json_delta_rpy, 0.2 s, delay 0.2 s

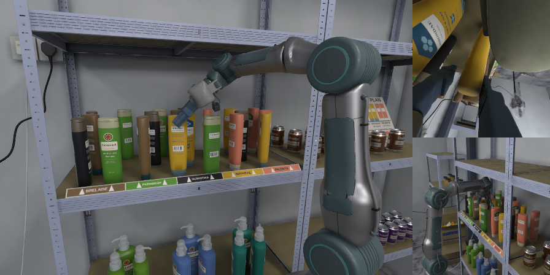R 471 287 1211, 11 67 -73, -99 16 0, 53. Base. Camera -294 428 1333, 93 -30 -22, -30 -95 1

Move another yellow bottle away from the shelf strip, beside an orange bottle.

{"arm": {"position": {"x": -0.3, "y": 0.0, "z": -0.4}, "rotation": {"roll": -0.2, "pitch": -0.4, "yaw": 0.0}, "grip": 0.14}}
